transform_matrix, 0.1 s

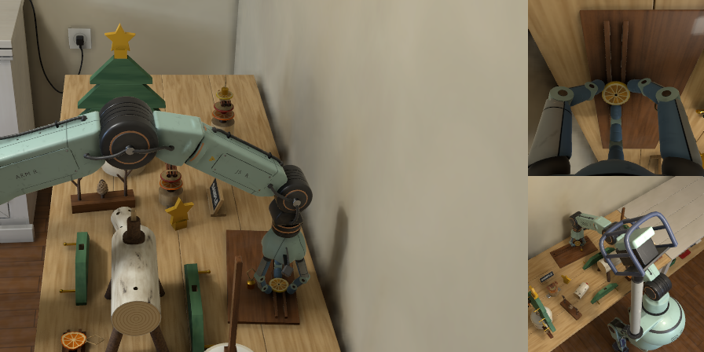R 634 40 26, 0 0 -100, -80 59 0, 40, tips 0 -28 146, 24 14 147, -25 14 147. Base. Camera 312 -1148 1147, 18 80 -57, 98 -16 8
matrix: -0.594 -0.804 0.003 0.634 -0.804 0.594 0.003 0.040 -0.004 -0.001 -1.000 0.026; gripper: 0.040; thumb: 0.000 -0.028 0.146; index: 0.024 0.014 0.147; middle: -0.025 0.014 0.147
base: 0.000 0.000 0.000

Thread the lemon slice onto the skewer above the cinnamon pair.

gripper: 0.024; thumb: 0.000 -0.022 0.145; index: 0.019 0.011 0.144; middle: -0.018 0.011 0.144
